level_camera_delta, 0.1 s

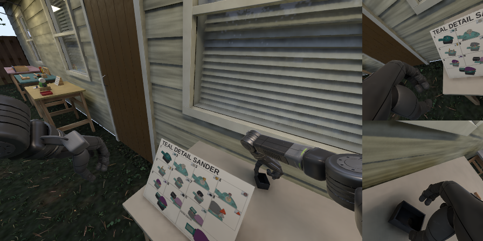R 405 545 477, 0 100 0, 98 0 -20, 60, tips 15 10 124, 24 84 125, 6 84 125, -10 40 66, -22 39 60. L -224 292 266, 0 100 0, -17 0 -99, 19, tips 15 -30 124, 24 -63 125, 7 -64 125, -10 -41 66, -21 -39 60. Base. Camera 615, 0 46 89, 100 0 0

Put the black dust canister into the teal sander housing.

R500503500500500500501t500500500i500500500m500500500r501500500l500500500 L500500500500500500501t500500500i500499501m500500500r500500500l501500500
